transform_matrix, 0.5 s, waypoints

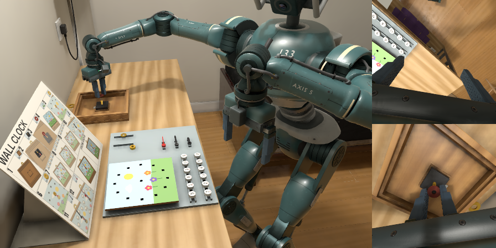R 450 -589 80, 0 0 -100, 96 27 0, 23. L 420 201 228, 0 0 -100, -1 100 0, 110. Base. Camera 915 645 690, -50 -69 -52, -80 60 -3
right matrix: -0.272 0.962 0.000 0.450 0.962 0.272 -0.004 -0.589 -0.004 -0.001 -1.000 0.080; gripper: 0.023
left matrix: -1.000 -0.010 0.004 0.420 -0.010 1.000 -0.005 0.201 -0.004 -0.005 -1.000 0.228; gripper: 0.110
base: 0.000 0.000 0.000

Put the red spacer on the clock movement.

right matrix: -0.272 0.962 0.004 0.451 0.962 0.272 0.000 -0.590 -0.001 0.004 -1.000 0.076; gripper: 0.000
left matrix: -1.000 -0.009 0.000 0.420 -0.009 1.000 -0.014 0.201 0.000 -0.014 -1.000 0.228
